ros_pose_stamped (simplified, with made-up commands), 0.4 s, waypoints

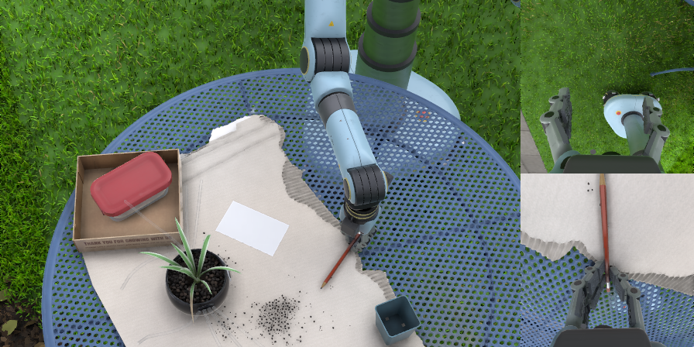R 588 -395 742, 0 0 -100, -83 -55 0, 7. L 501 241 713, 0 0 -100, 0 -100 0, 104. Camera 1200 -826 2207, -49 18 -85, 36 93 -1
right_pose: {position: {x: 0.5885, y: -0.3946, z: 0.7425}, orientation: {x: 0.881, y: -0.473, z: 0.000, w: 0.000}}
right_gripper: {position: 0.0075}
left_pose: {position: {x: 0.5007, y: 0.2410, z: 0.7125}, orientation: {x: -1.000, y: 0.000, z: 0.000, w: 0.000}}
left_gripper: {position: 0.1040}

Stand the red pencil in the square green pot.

right_pose: {position: {x: 0.5887, y: -0.3950, z: 0.7489}, orientation: {x: 0.880, y: -0.474, z: 0.000, w: -0.006}}
right_gripper: {position: 0.0000}
left_pose: {position: {x: 0.5004, y: 0.2408, z: 0.7125}, orientation: {x: -1.000, y: 0.000, z: 0.000, w: 0.000}}
